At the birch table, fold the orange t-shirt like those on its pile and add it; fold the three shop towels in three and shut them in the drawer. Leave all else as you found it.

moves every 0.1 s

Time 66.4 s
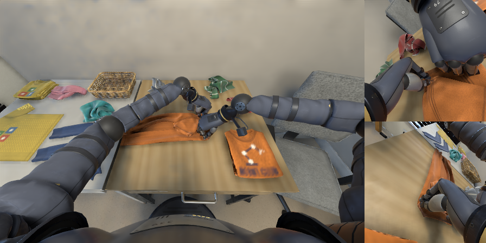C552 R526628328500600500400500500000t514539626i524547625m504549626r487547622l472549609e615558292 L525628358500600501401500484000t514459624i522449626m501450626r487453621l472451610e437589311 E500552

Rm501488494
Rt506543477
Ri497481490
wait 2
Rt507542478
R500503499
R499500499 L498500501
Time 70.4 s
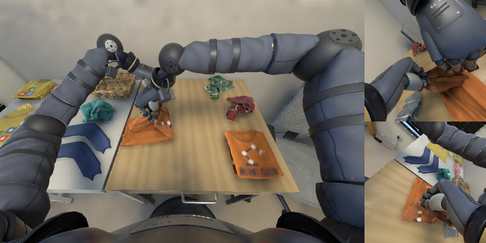C552 R471590324510599500401510502000t514542625i521550625m505551627r487547622l472549609e570531315 L471590354508600501400508495000t514459624i522448626m502450626r487453621l472451610e399576302 E500552

R469506498500501499500 L469506498500502499500
R469508498 L469508498
R469510498500500499500e466502502 L469509498499501500500
R469512498501500499500 L471512498499502499500
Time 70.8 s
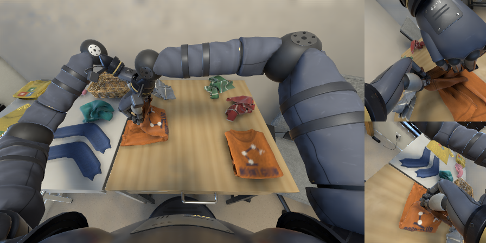C552 R457594323513599499401513503000t514542625i521550625m505551627r487547622l472549609e555533316 L457594354510600500400510498000t514459624i522448626m502450626r487453621l472451610e391578296 E500552

R470514498e470512501 L472515498500502499500
R473518498500500499500e473525502 L474517499
R475520498e475534502 L475520499500501500500
R478523499500501499500e478534500 L478523499500502499500
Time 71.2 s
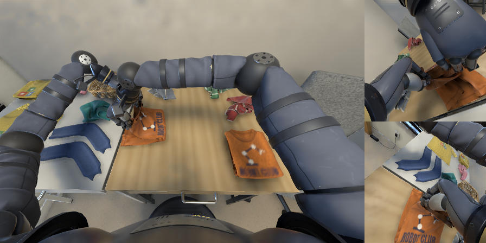C552 R445602322514599499401514503000t514542625i521550625m505551627r487547622l472549609e542543317 L445602353511599500401511500000t514459624i522448626m502450626r487453621l472451610e386580289 E500552

R480525499501501499500e479535498 L481525499500502499500e496505494
R483527498501500499500e481534496 L483528499500502499500e495507490
R486529498500500499500e483527495 L486530498500502499500e496508490
R489530499500500499500e486528494 L489530499500501499500
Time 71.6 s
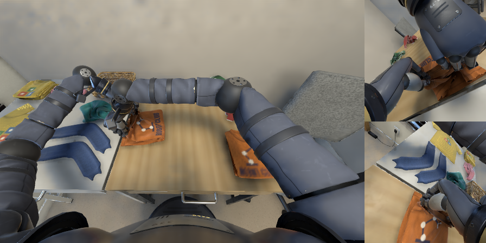C552 R438615322516599499401516504000t514542625i521550625m505551627r487547622l472549609e533557315 L439615353513599499401513503000t514459624i522448626m502450626r487453621l472451610e384584285 E500552

R491530500501500499500e487525494 L491529500500501499500
R494525499e492518495 L495525499
R498518500e495509498 L498518499500501500500
R500509500500500500500e498504499 L500509500
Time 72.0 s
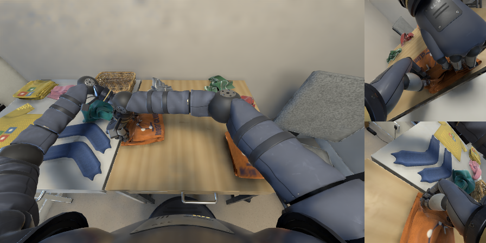C552 R435625322517598499402517504000t514543625i521550625m505551627r487547622l472549609e529565313 L436624352514599499401514504000t514459624i522448626m502450626r487453621l472451610e384587283 E500552

Re499501500
R500500500
hold
Rt506540479i498480490m500487493r500501500 Lt506464480
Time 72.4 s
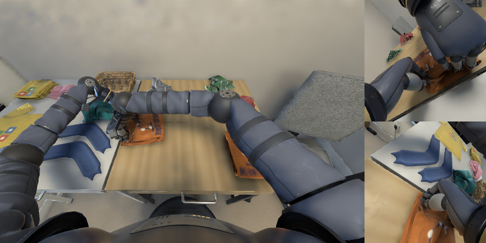C552 R435625322517598499402517504000t514543625i521550625m505551627r487547622l472549609e529565313 L436624353514599499401514504000t514459624i522448626m502450626r487453621l472451610e384587283 E500552

R499499500500501501500t504528487i499489494m500494495r500506500l499505501 L498500499t504475487i498515493m503505496r500494501l499495500
R498498499500501503500t502502496i500506499m498509499r500513501l498513501 L497500499500500501500t502498497i499496500m502491500r499484501l498486501
R497498498500500503500t500483500i499516501m498513500r499520500l499519500 L497500499500500502500t500515500i499485499m501485500r500481501l500480500
R497499498500500503500t501479500i499517500m499516500r501514500 L496499498500500503500t499519501i498483499m501487499r501488500
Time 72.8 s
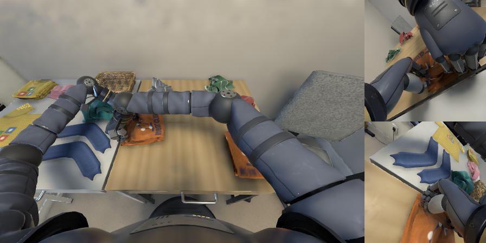C552 R434624321514599499401514504010t515536624i521561626m504561626r487563622l471564610e530565313 L435624352512599499401512504010t515465623i522440626m503439625r487437622l471434610e384587283 E500552

R496499498500500504500t501479500i499515500m500512499r501508499 L496498498t499519501i498483498m501485499r501491499
R497498499500500504500t501487499i500506499m500506499r501505500l501506500 L497498499500500502500t500508500i498489498m501488499l501496499
R497498499501500503500t500495499i500501500 L497498499500500502500t500501500i498493499m501490500
R497498499501500503500t500501500 L497498499500500502500i499498500
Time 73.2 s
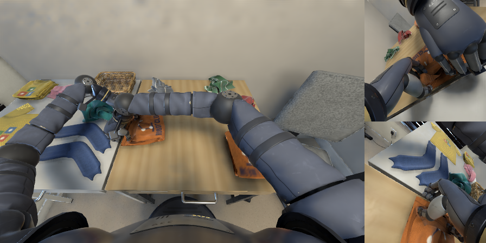C552 R432623321509600500400509505035t515520624i521570625m504570625r488569622l472572609e531566314 L433623351508600499400508504037t515477624i520425624m505426624r488431621l472429609e383586282 E500552

R496498499500500504500t500504501 L496498499501500502500m500498500r500499500
R496497500500500505500 L495497499501500503500i501503501m500501500
R497496500500500505500 L496496500500500503500i501503501m500502501
R497495500500500504500 L497496500500500502500i501504501m500503501
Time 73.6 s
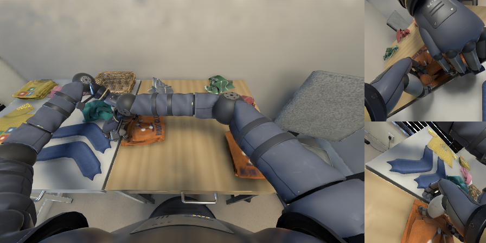C552 R430622321502600500400502505031t515524625i521570625m504570625r488570622l472572609e532568314 L431622351504600500400504504034t515476624i520427625m505426625r488430621l472428609e382584282 E500552

R497493500500500504500 L496493500500499502500i501504500m500504500
R498489500500500505500 L494489500500498502500m499504500
R498486501500500505500 L494485500500498502500
R499485502500500504500 L496484501500498502500
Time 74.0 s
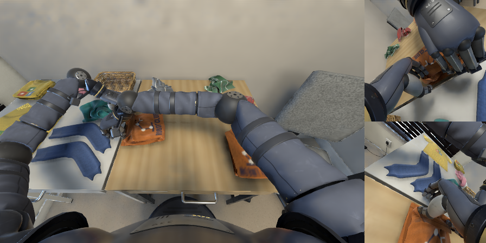C552 R429617321495600500400495505031t515524625i521570625m504570625r488570622l472572609e535568314 L429617351501600500400501502031t515476624i521431625m504430625r488430621l472428609e381582282 E500552

R499490501 L498490501
R500497501500500501500 L499498500500500501500
hold
L500500500
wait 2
